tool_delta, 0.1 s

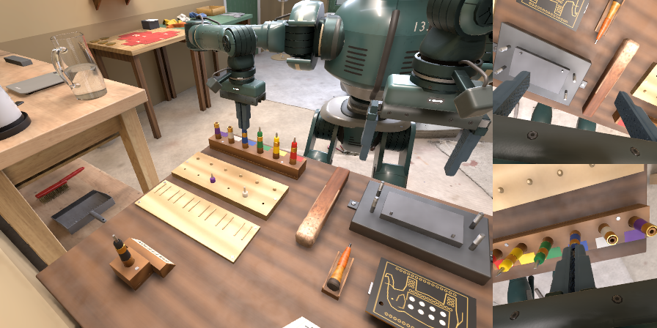R -23 350 630, 0 100 -1, -82 0 57, 3. L 237 255 327, 0 100 0, -93 0 37, 110. Base. Camera 455, -3 61 79, 100 5 0

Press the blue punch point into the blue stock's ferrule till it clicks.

R499501509500499500497 L501501500500500500500
